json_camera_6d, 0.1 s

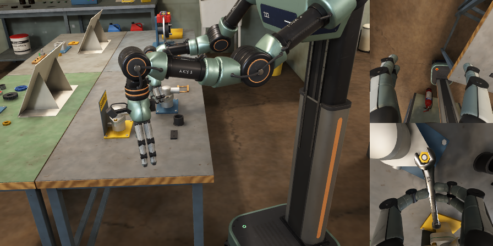R -138 -101 1675, 8 90 43, 52 33 -79, 8, tips 0 -13 128, 12 12 130, -12 13 130. L -113 63 944, 4 89 46, -30 -43 85, 126, tips 0 75 145, 12 -74 147, -12 -74 147. Base. Camera 745, -4 -89 -46
{"right": {"position": [-0.138, -0.101, 1.675], "rotation": [0.850, -0.285, 0.443, 0.522, 0.331, -0.787], "gripper": 0.008, "thumb": [0.000, -0.013, 0.128], "index": [0.012, 0.012, 0.130], "middle": [-0.012, 0.013, 0.130]}, "left": {"position": [-0.113, 0.063, 0.944], "rotation": [-0.954, 0.171, -0.245, -0.296, -0.431, 0.853], "gripper": 0.126, "thumb": [0.000, 0.075, 0.145], "index": [0.012, -0.074, 0.147], "middle": [-0.012, -0.074, 0.147]}, "base": [0.000, 0.000, 0.000]}

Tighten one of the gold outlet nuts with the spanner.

{"right": {"position": [-0.146, -0.109, 1.688], "rotation": [0.940, -0.202, 0.274, 0.333, 0.379, -0.863], "gripper": 0.000, "thumb": [0.000, -0.002, 0.122], "index": [0.012, 0.002, 0.125], "middle": [-0.012, 0.001, 0.123]}, "left": {"position": [-0.113, 0.063, 0.945], "rotation": [-0.954, 0.171, -0.245, -0.296, -0.430, 0.853], "gripper": 0.126, "thumb": [0.000, 0.075, 0.145], "index": [0.012, -0.074, 0.147], "middle": [-0.012, -0.074, 0.147]}, "base": [0.000, 0.000, 0.000]}
